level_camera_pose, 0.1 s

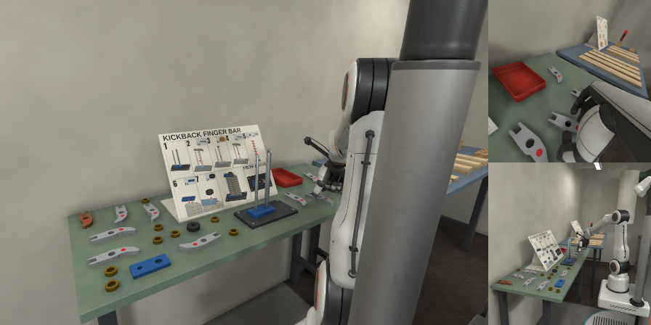R 300 426 959, -29 94 17, 63 5 77, 26, tips 23 33 155, 24 99 156, 9 62 105, -14 57 94, -30 56 85. Base. Camera 451, 1 30 95, 100 -2 0
R575607490471594517563505577026t500500500i500500500m500500500r500500500l500500500 B500500500

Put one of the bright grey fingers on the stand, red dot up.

R575613491471594517563505577025
